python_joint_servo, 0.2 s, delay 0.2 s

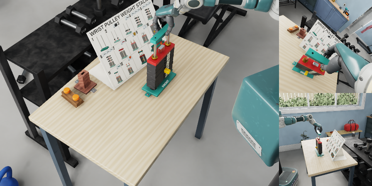R joints 92 26 -91 84 72 -56 34, 650 32 307, 1 4 -100, 87 50 2, 24, tips 14 26 124, 23 65 125, 5 65 125, -10 43 56, -22 42 51. Torso joints 732. Base. Camera -263 581 1108, 60 -29 -75, -44 -90 0
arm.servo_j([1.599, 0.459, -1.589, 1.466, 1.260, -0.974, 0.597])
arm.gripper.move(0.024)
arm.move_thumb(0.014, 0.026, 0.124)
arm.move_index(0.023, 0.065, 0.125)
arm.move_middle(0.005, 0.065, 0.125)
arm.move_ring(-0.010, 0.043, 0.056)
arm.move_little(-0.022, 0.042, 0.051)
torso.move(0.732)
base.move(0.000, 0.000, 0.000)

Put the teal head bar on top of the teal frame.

arm.servo_j([1.597, 0.460, -1.591, 1.469, 1.257, -0.974, 0.602])
arm.gripper.move(0.030)
arm.move_thumb(0.014, 0.023, 0.124)
arm.move_index(0.023, 0.070, 0.125)
arm.move_middle(0.005, 0.069, 0.125)
arm.move_ring(-0.011, 0.042, 0.056)
